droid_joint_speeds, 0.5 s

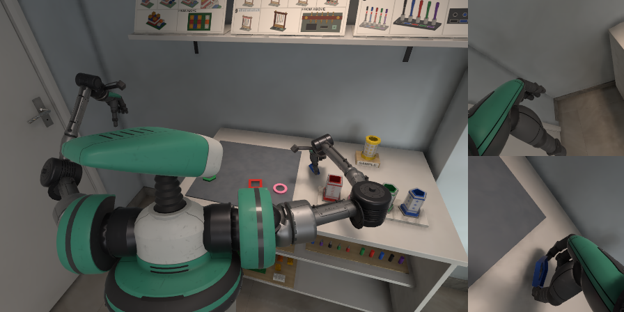R joints 113 84 -99 94 71 -54 21, 588 -503 36, -2 -14 -99, 99 -11 -1, 35, tips 14 12 124, 15 79 125, 6 45 63, -10 43 56, -22 42 51. L joints 105 43 -42 73 58 -98 15, 669 328 287, 0 0 -100, -100 0 0, 96, tips 15 12 123, 21 -106 124, 4 -106 125, -13 -107 122, -28 -104 102. Torso joints 115. Base. Camera -325 -173 784, 81 2 -59, -1 -100 -5

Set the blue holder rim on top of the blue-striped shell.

[-0.09, -0.01, 0.08, -0.32, 0.86, 0.17, -0.44, 0.80, 0.000, 0.000, 0.000, 0.000, 0.000, 0.000, 0.000, 0.000, 0.000, 0.000, 0.000, 0.000, 0.000, 0.000, 0.000, 0.00, 0.00, 0.00, 0.00, 0.00, 0.00, 0.00, 0.00, 0.000, 0.000, 0.000, 0.000, 0.000, 0.000, 0.000, 0.000, 0.000, 0.000, 0.000, 0.000, 0.000, 0.000, 0.000, 0.000, 0.000, 0.000, 0.000]
